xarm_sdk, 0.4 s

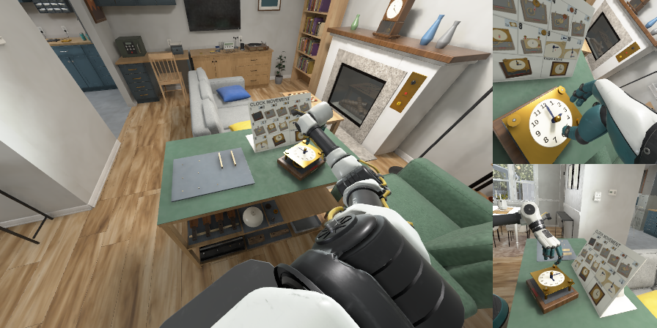R 422 -705 183, 0 0 -100, 45 -89 0, 48, tips 15 15 125, 25 78 126, 7 78 125, -10 41 63, -21 39 59. Base. Head -35 46. Camera 57 -54 698, 57 -40 -72, -58 -81 0
arm.set_servo_cartesian([421.7, -704.7, 183.1, 179.9, 0.1, 26.8])
arm.set_gripper_position(425)
arm.move_thumb(14.9, 15.3, 124.9)
arm.move_index(24.8, 78.4, 125.8)
arm.move_middle(6.7, 78.1, 125.2)
arm.move_ring(-10.1, 40.6, 63.5)
arm.move_little(-21.5, 38.8, 59.4)
base.move(0.0, 0.0, 0.0)
head.move(-35.5, 45.8)

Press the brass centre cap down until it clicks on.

arm.set_servo_cartesian([414.4, -705.1, 259.6, 180.0, 0.0, 26.8])
arm.set_gripper_position(463)
arm.move_thumb(14.8, 13.0, 124.7)
arm.move_index(23.8, 80.6, 125.4)
arm.move_middle(6.1, 80.1, 125.0)
arm.move_ring(-10.0, 40.6, 66.1)
arm.move_little(-21.1, 38.6, 60.0)
base.move(-0.2, 0.1, 0.0)
